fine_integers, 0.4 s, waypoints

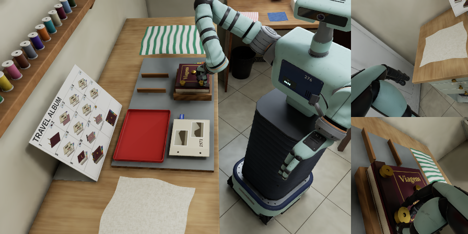R 346 -321 1015, 0 -1 -100, -16 -99 1, 20, tips 10 21 104, 20 57 107, 3 49 106. L 494 260 1206, 0 0 -100, -100 0 0, 81, tips 13 10 103, 18 -89 104, 3 -90 105. Base. Camera 903 391 1798, -32 -58 -75, -82 56 -8
34563,-32059,101543,31248,-2535,-10,1977,1040,2102,10398,2039,5735,10735,275,4943,10590,49403,26006,120650,22230,-22185,25,8060,1269,1032,10331,1783,-8904,10426,345,-8953,10525,0,0,0

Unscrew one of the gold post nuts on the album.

35124,-32007,101465,29188,-11501,-3,4263,1350,959,10399,1987,6453,10514,511,6679,10335,49810,25997,120472,22218,-22180,6,8060,1269,1032,10331,1783,-8904,10426,345,-8953,10525,38,-1,3
